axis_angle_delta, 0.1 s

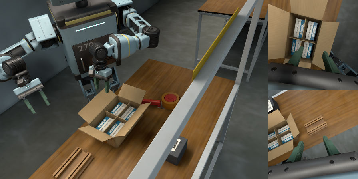R 441 -387 318, 49 14 -86, 27 -96 0, 58. L 408 -84 261, 9 -15 -98, -86 -50 0, 58. Base. Camera 1278 -261 967, -71 29 -65, 45 89 -10

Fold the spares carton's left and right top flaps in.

right position: 0.0 0.0 0.1; rotation: -0.57 -0.75 -0.34 0.1
left position: 0.0 0.0 0.0; rotation: -0.41 -0.89 0.21 0.1
base: -3.0 2.9 0.0
